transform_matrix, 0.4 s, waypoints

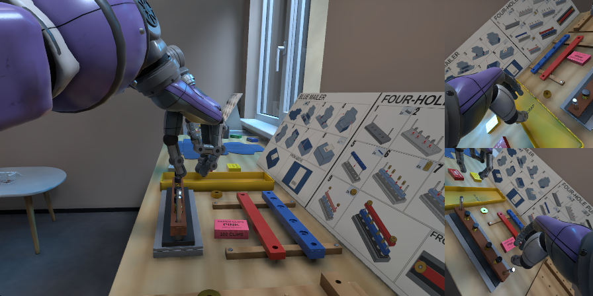R 480 -90 131, 0 0 -100, 92 39 0, 20, tips 15 30 124, 24 65 125, 6 64 125, -10 40 66. L 531 190 133, 0 0 -100, -95 33 0, 36, tips 15 -21 124, 24 -72 125, 6 -72 125, -10 -40 66. Base. Camera 448 -521 247, 18 97 -19, 98 -18 4
right matrix: -0.394 0.919 0.002 0.480 0.919 0.394 -0.004 -0.090 -0.004 0.000 -1.000 0.131; gripper: 0.020; thumb: 0.015 0.030 0.124; index: 0.024 0.065 0.125; middle: 0.006 0.064 0.125; ring: -0.010 0.040 0.066
left matrix: -0.326 -0.946 0.004 0.531 -0.946 0.326 0.001 0.190 -0.003 -0.003 -1.000 0.133; gripper: 0.036; thumb: 0.015 -0.021 0.124; index: 0.024 -0.072 0.125; middle: 0.006 -0.072 0.125; ring: -0.010 -0.040 0.066
base: 0.000 0.000 0.000

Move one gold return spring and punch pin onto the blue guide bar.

right matrix: -0.468 0.884 0.000 0.459 0.884 0.468 0.000 -0.078 0.000 0.000 -1.000 0.099; gripper: 0.021; thumb: 0.015 0.029 0.124; ring: -0.010 0.040 0.067
left matrix: -0.449 -0.893 0.002 0.495 -0.893 0.449 0.005 0.247 -0.005 0.001 -1.000 0.133; index: 0.023 -0.073 0.125; ring: -0.010 -0.041 0.066
